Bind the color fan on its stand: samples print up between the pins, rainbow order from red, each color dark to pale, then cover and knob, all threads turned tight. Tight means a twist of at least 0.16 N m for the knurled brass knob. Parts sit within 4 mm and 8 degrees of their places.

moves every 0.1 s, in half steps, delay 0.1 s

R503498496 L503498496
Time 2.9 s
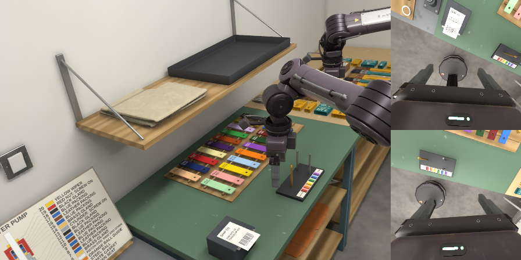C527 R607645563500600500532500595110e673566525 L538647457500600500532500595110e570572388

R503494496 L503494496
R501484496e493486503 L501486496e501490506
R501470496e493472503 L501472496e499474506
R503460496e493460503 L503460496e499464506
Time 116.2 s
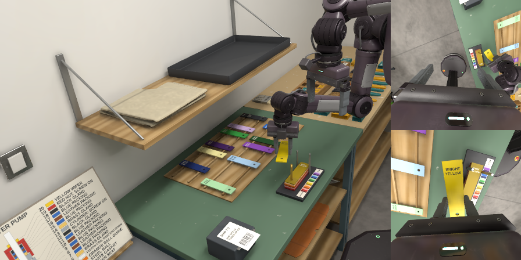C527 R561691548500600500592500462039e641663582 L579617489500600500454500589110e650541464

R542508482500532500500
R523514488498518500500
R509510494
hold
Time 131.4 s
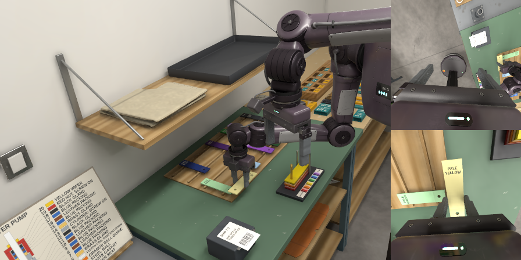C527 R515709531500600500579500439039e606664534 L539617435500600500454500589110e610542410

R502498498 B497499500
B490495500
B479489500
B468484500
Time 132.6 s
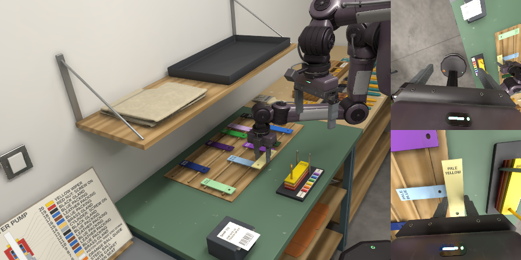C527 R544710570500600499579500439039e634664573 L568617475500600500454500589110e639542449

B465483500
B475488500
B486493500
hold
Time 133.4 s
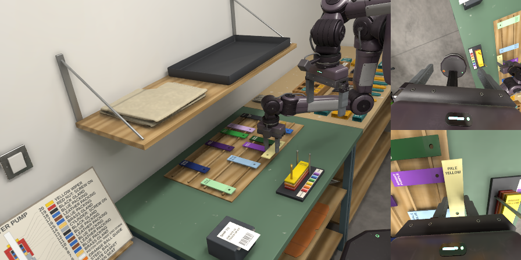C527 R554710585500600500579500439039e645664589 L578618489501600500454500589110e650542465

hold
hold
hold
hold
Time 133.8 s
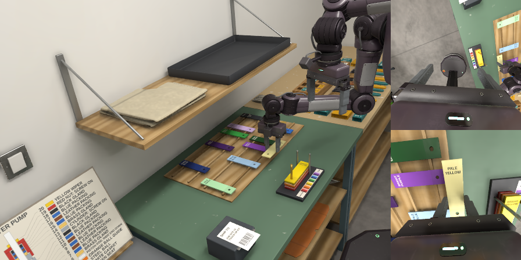C527 R555710586500600499579500439039e646664589 L579617490500600500454500589110e650541465

hold
R506468493
R509436486
R512422470
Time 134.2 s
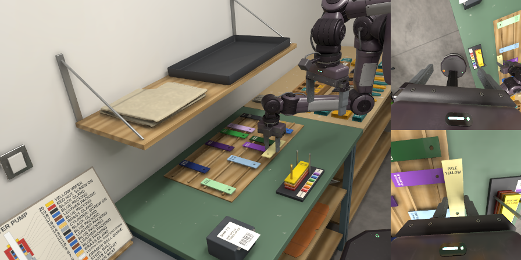C527 R555707585500600500579500439039e646664589 L578617490500600500454500589110e650542465

R518424453
R527446428
R536472405
R542488392
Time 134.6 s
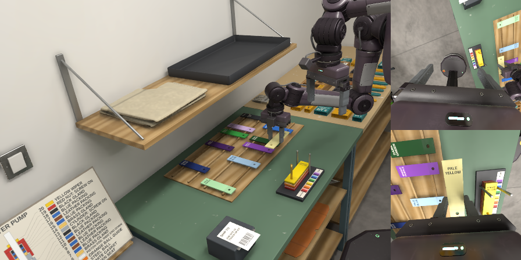C527 R559692574500600500579500439039e645664589 L579617490500600500454500589110e650542465

R545496389e500500488
R541500396e495500485
R534500411e491498486
R524506442e492498488
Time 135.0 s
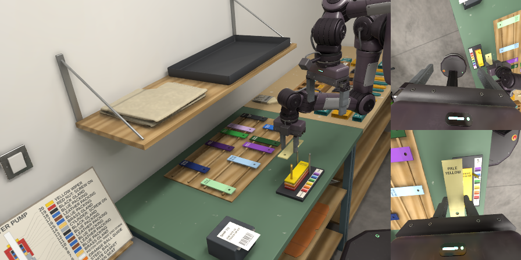C527 R567691551500600500579500439039e646664588 L579617490500600500454500589110e650542465

R514514470
R506510489500500500500
hold
hold
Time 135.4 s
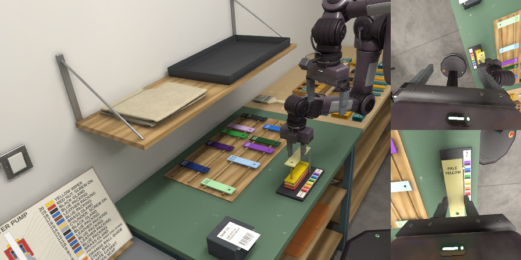C527 R571693542500600500579500439039e646664587 L579617490500600500454500589110e650542465

hold
R504500503
R504502503
hold
hold
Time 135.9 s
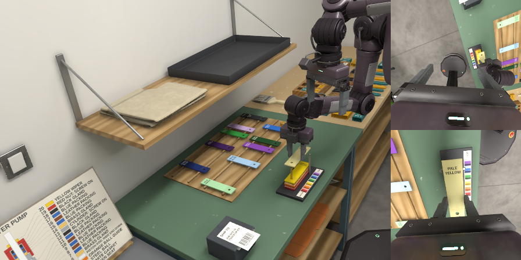C527 R571694543500600500579500439039e646664587 L579617490500600500454500589110e650542465

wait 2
R502500502
R502504502
R504508501
R504508499
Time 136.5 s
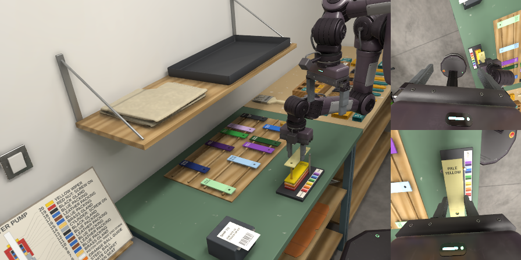C527 R570695543500600500579500439039e646664588 L579617490500600500454500589110e650542465

R502508498
R502510500
R502510500
R502510500
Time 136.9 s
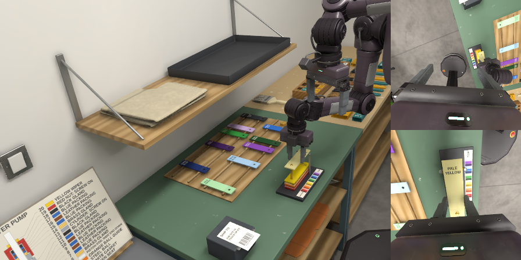C527 R571697543500600500579500439039e647664588 L579617490500600500454500589110e650542465

R502510500
hold
R502500498
hold
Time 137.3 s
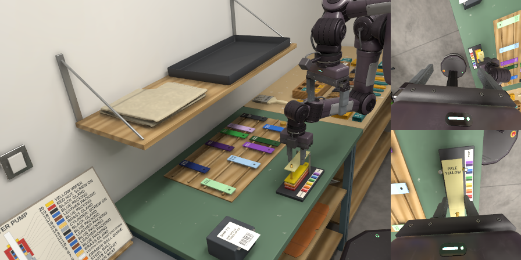C527 R570699543500600500579500439039e647664588 L579617490500600500454500589110e650542465

hold
R502502500
R502526500
R504550501
R504554499
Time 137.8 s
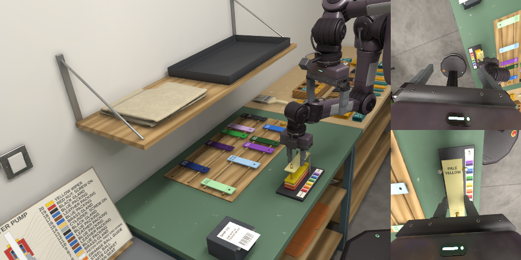C527 R570701543500600500579500439039e647664588 L579617490500600500454500589110e650542465

R502546498
R502526500
hold
hold
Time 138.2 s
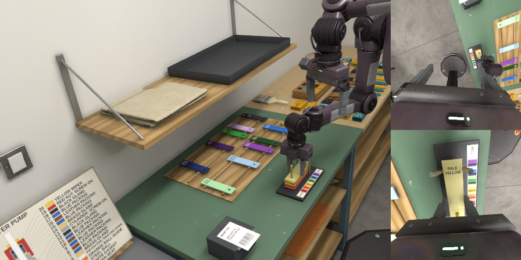C527 R570711543500600500579500439039e649664589 L579617490500600500454500589110e650542465

R504498501500500500510
R502498500500500500508
hold
hold
hold
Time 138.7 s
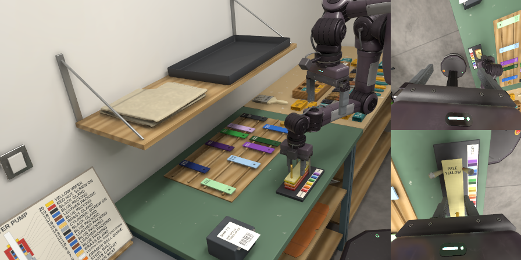C527 R570711543500600500579500439047e649664589 L579617490500600500454500589110e650542465

hold
R502496498
R502478500
R497462505
R478468518
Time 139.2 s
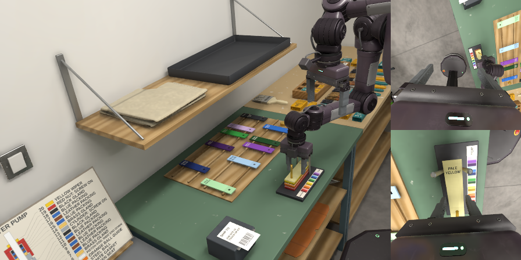C527 R570708543500600500579500439047e649664589 L579617490500600500454500589110e650542465

R461486533500498500500
R443496552500494500500
R435500568500488500500
R453500580500472500500
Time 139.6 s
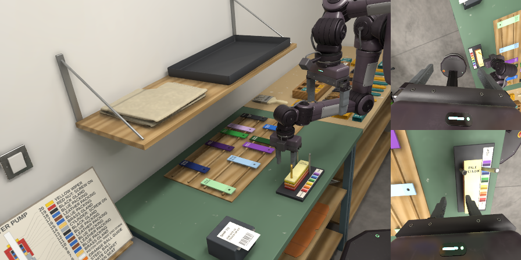C527 R560706552500600500581500442047e644664587 L579617489500600500454500589110e650542465

R480502588500454500500
R498502591500444502500
R502502592500438502500
R502504592500436500500
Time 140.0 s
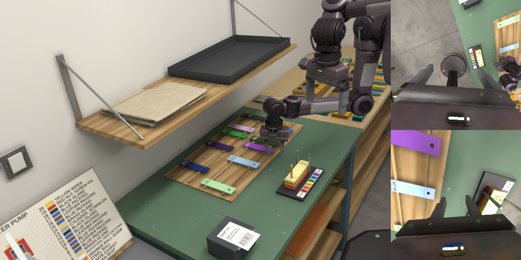C527 R555706572500600499596500474047e644664586 L579617490500600500454500589110e650542465

R502506592502436500500
R502506592502436500500
R501504594500438500500
R503502595500438500500
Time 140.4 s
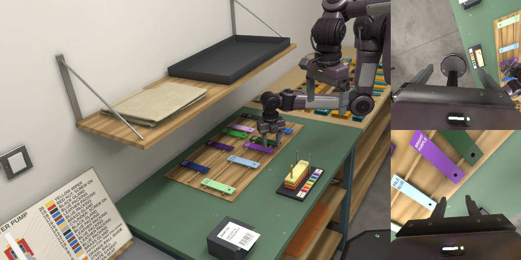C527 R555708593500600500598500522047e645664585 L579617490500600500454500589110e650542465

R503502595500436500500
R502504592502438500500
R503502588502440502500
R502502572500452500500
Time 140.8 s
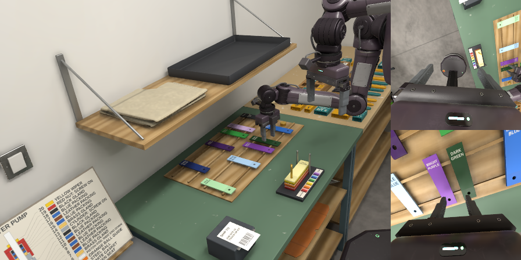C527 R556709614500600500576500564047e640663586 L579617490500600500454500589110e650542465

R502500549500466500500
R503498525502482500500
R503498507502494500500
hold
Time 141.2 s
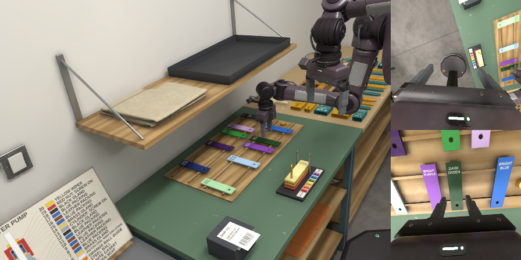C527 R555710623500600500561500580047e636662589 L579617490500600500454500589110e650542465

hold
R504520499
R504544499
R504550499
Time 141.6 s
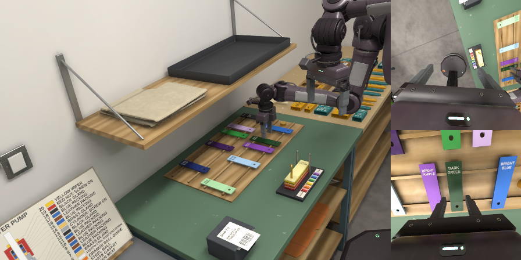C527 R556713623500600500560500580047e636662590 L579617490500600500454500589110e650542465

R504540499
R504522499
hold
hold
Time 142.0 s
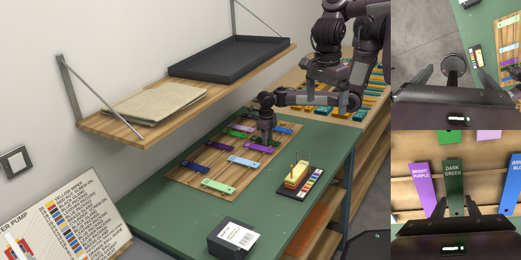C527 R556721623500600500560500580047e639663594 L579617490500600500454500589110e650542465

R502498498
R502498498500500500460
R502498500500500500460
R502498500500500500460
hold
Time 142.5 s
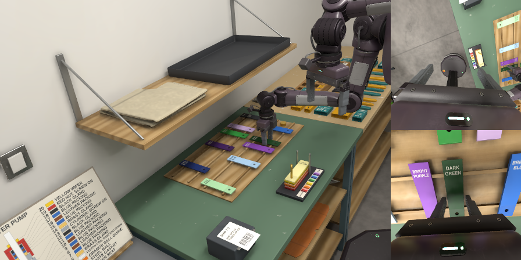C527 R556721623500600500561500580047e639663594 L579617490500600500454500589110e650542465

R502496498
R502496498500500502490
R502492498500500502490
R502472498500502500490
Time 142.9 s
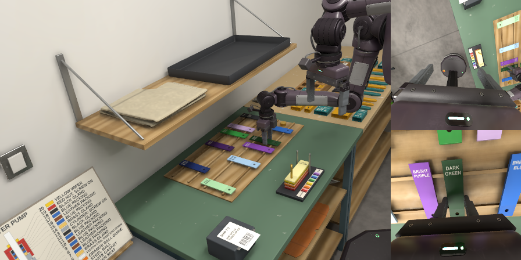C527 R556721623500600500561500580039e639663594 L579617490500600500454500589110e650542465

R502448492500506500500
R508440469500516500500
R513444444500530500500e506500458
R519442418500546500500e517500457
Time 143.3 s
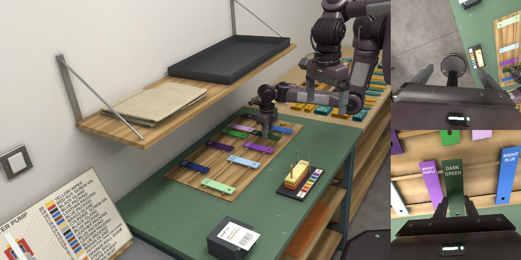C527 R557710618500600500568500574039e639663588 L579617490500600500454500589110e650542465

R522436400500556498500e526500460
R524436393500560498500e531500469
R524440393500560500500e527500479
R524454391498562500500
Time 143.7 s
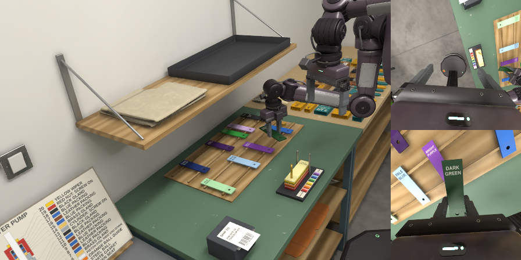C527 R561697596500600501592500539039e645663580 L579617489500600500454500589110e650541465

R523468388498564500500
R525482389500564500500
R524494391500562500500
R522498390498562500500
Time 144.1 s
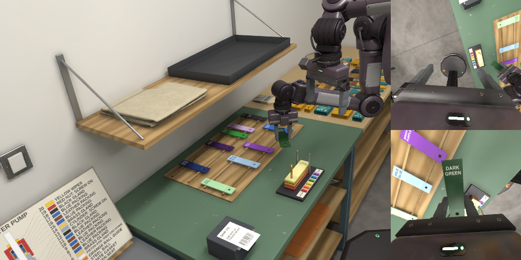C527 R565691572500600501600500492039e650663580 L579617490500600500454500589110e650542465

R522500390498562500500
R522500400500558502500e482500507
R519502414500550502500e478500506
R512508441498534500500e478500508
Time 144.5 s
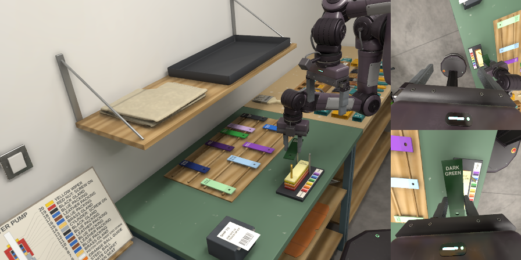C527 R570691549500600500586500449039e649664584 L579617490500600500454500589110e650542465

R508514471500518500500
R504510491
hold
hold
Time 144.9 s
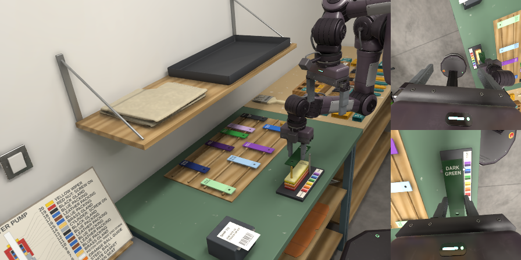C527 R571693543500600500579500439039e647664586 L579617490500600500454500589110e650542465

hold
hold
R502502500
R502504498e493500505
R502506498e493500507
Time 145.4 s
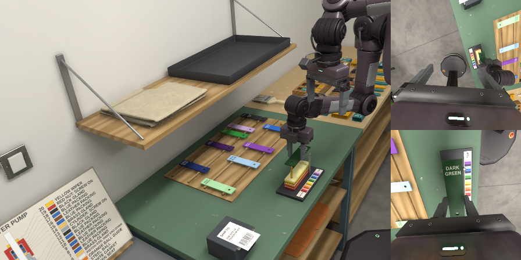C527 R571694543500600500579500439039e647664586 L579617490500600500454500589110e650542465

R502508500e495500503
R502510500e498500502
R502510500e498500502
R502510500e498500502
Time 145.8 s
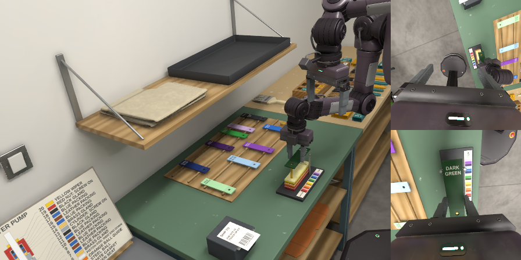C527 R571696543500600500579500439039e647664587 L579617490500600500454500589110e650542465

R502510500e498500500
R502508500e498500500
R504508499
R502506498
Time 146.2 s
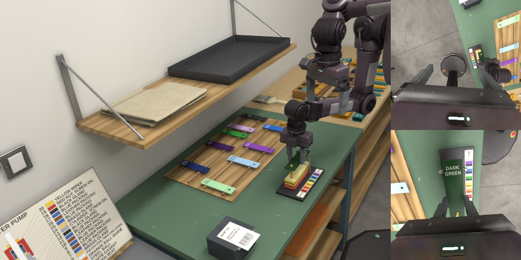C527 R571698543500600500579500439039e647664588 L579617490500600500454500589110e650542465

R502502500
hold
hold
R502502498
R502522498
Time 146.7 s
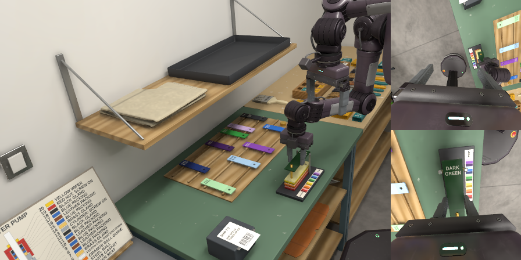C527 R571699543500600500579500439039e647664588 L579617490500600500454500589110e650542465

R502544500
R502550500
R502542500
R504522499
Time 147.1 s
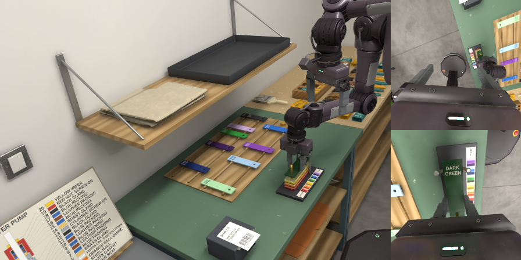C527 R570707543500600500579500439039e648664588 L579617490500600500454500589110e650542465

R504506499
hold
R502498500
R502498500500500500510
R502498500500500500508
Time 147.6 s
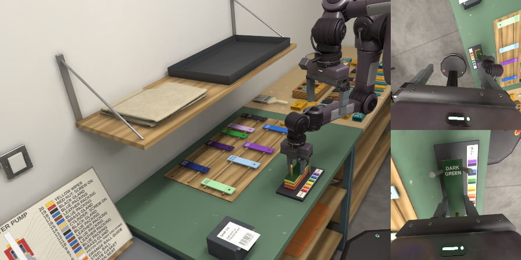C527 R571710543500600500579500439039e649664589 L579617490500600500454500589110e650542465

hold
hold
R502494500
R502480500
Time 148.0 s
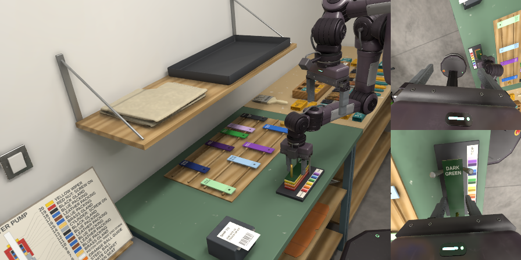C527 R571710543500600500579500439047e649664589 L579617490500600500454500589110e650542465

R500466502
R492470509
R478482518
R459490532
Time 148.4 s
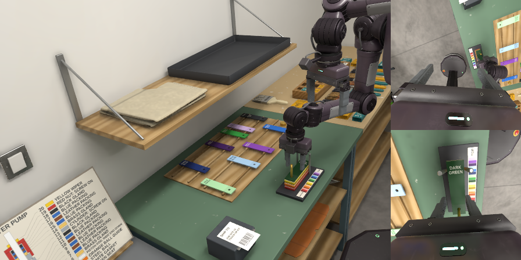C527 R569705544500600500579500439047e648664588 L579617490500600500454500589110e650542465

R445496542
R446500544
R456498538
R475498522
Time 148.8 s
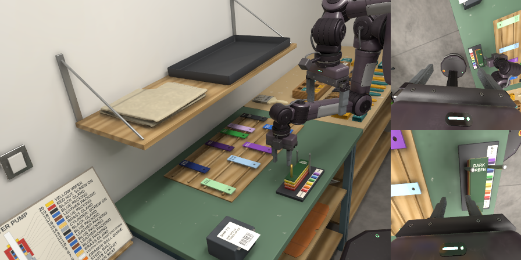C527 R557704553500600500579500439047e642663586 L579617490500600500454500589110e650542465

hold
hold
hold
hold
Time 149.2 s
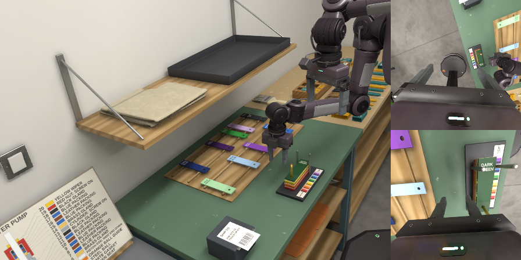C527 R555704555500600500579500439047e640663586 L579617490500600500454500589110e650542465

hold
R500498500
R497500505500498500500
R493502517502494500500
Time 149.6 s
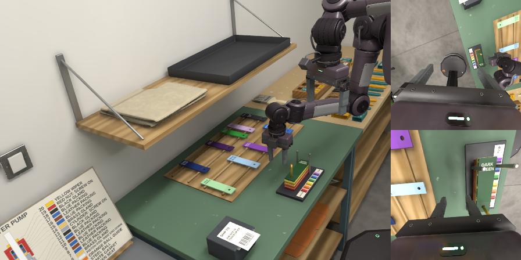C527 R555704555500600500580500439047e640663586 L579617490500600500454500589110e650542465

R484506527504488501500
R476510540504482501500
R469512553506476499500
R463514564506472499500
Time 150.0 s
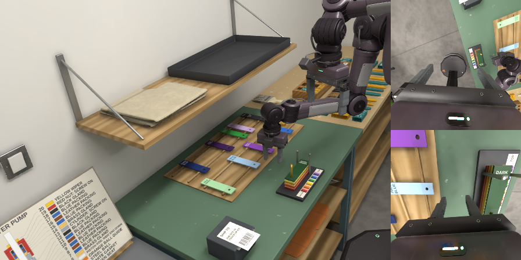C527 R550707562500600503586501449047e637663587 L579617490500600500454500589110e650542465

R459514573507468497500
R457512583507464497500
R453510592507462497500
R455508599507460495500
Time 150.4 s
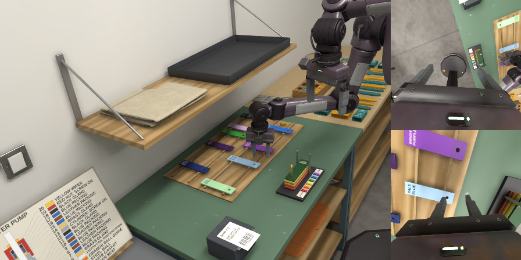C527 R540710580501600508596501472047e631661590 L579617490500600500454500589110e650542465

R457506603505458495500
R460502608503456495500
R464500607501456494500e460478529
R468498606499456494500e462478525
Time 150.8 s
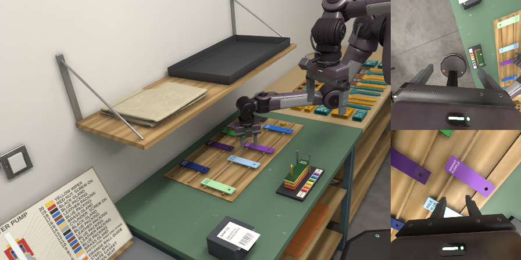C527 R530712603502599512600497504047e621657597 L579617490500600500454500589110e651541465

R474496607499452496500e458474526
R480494600497454495500e460472527
R484494589497456495500e462472527
R488494579495458497500e464472525
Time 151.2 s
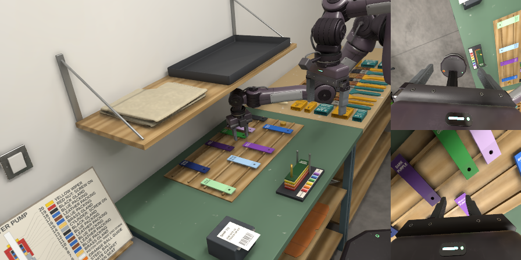C527 R525712626503599510592493538047e613652602 L579617490500600500454500589110e651541464

R492492572492460498500e469472524
R496492562492462500500e471474523
R498494553494466501500e474474519
R500494543496470501500e478476518
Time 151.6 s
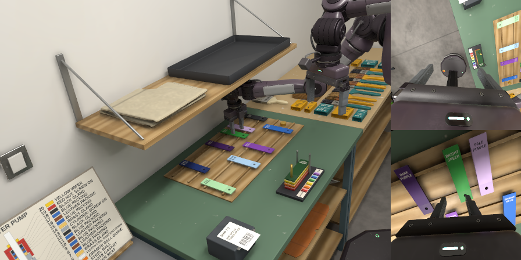C527 R522711641502600505577496564047e607647608 L579617490500600500454500589110e651542464

R500494533496474501500e480478516
R501494525496480501500e483480513
R502494519496484501500e486484509
R502496513498490502500
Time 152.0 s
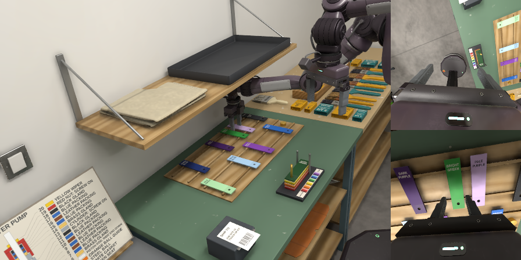C527 R522710648501600501564499577047e604643611 L579617490500600500454500589110e651541464

R503498505
R504496501500498502500
hold
R505498497500500500500
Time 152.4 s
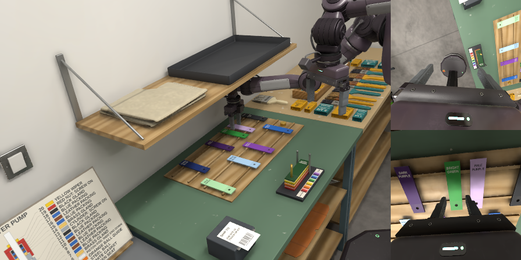C527 R521710650500600500561500579047e604643612 L579617490500600500454500589110e651542464

hold
R502504498
R500524498
R501542496
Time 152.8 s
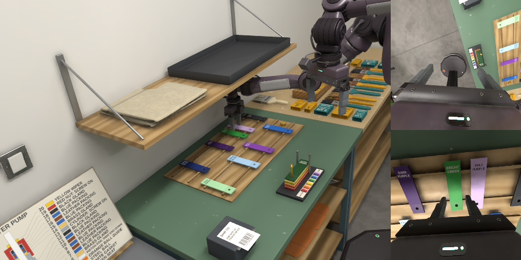C527 R521712650500600500561500579047e603642612 L579617490500600500454500589110e651542464

R503544496
R504534499
R504514499
hold
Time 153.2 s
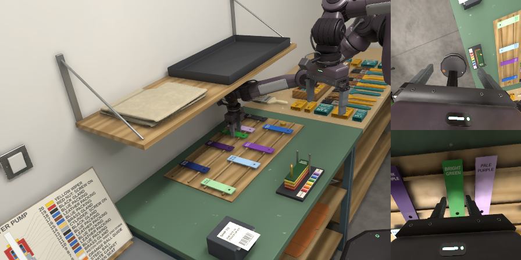C527 R521721649500600500561500579047e601639613 L579617490500600500454500589110e651542464

hold
hold
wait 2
R505496497
hold
